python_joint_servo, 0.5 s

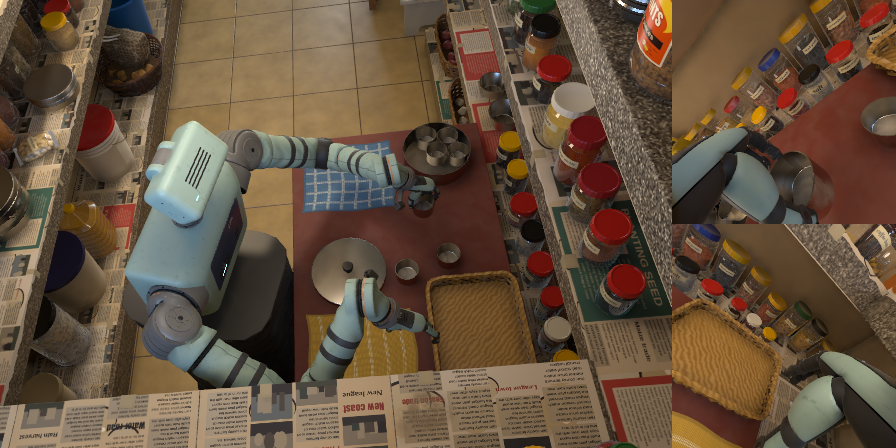R joints 64 29 -25 105 86 -141 101, 551 -110 1042, 0 0 -100, 100 0 0, 81, tips 13 -10 103, 18 89 104, 3 90 105. L joints 33 39 -11 113 65 -131 102, 518 315 917, -1 -1 -100, -85 -53 1, 37, tips 13 -5 105, 13 -73 105, 5 -36 54. Torso joints 242. Base. Camera 616 -570 2270, -20 49 -85, 97 21 -11
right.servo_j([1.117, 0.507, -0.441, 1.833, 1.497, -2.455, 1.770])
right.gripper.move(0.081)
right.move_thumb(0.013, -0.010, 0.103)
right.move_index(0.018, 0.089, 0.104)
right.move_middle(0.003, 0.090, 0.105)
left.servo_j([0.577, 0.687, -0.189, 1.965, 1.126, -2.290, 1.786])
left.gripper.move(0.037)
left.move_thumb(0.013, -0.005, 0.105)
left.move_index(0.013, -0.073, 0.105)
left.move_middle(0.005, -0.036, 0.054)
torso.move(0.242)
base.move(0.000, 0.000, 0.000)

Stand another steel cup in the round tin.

right.servo_j([1.116, 0.506, -0.441, 1.832, 1.495, -2.454, 1.768])
left.servo_j([0.519, 0.896, -0.038, 1.697, 1.098, -1.793, 1.245])
left.gripper.move(0.022)
left.move_thumb(0.014, -0.017, 0.105)
left.move_index(0.014, -0.062, 0.105)
left.move_middle(0.005, -0.037, 0.053)
